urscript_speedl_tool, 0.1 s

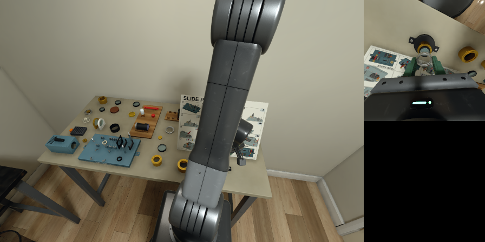R 189 645 422, -5 98 17, -96 0 -29, 41. Base. Camera 751, 0 70 71, 100 0 0

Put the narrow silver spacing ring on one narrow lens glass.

speedl(in_tool([0.000, 0.000, 0.000, 0.00, 0.00, 0.00]), a=5)
rq_move(183)
set_base([0.000, 0.000, 0.00])
